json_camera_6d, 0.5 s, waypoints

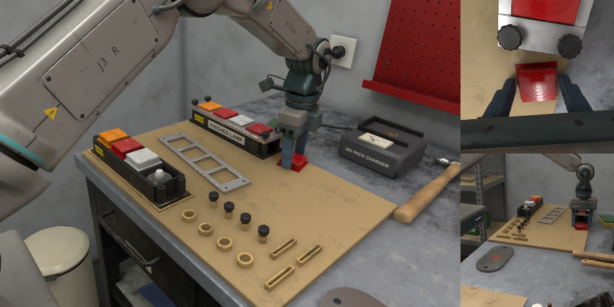R 139 7 810, -4 88 47, 55 -37 75, 58. Base. Camera 415, 5 -88 -48
{"arm": {"position": [0.139, 0.007, 0.810], "rotation": [-0.834, -0.294, 0.468, 0.550, -0.375, 0.746], "gripper": 0.058}, "base": [0.000, 0.000, 0.000]}

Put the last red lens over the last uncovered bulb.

{"arm": {"position": [0.140, -0.004, 0.803], "rotation": [-0.834, -0.294, 0.467, 0.550, -0.375, 0.746], "gripper": 0.035}, "base": [0.000, 0.000, 0.000]}
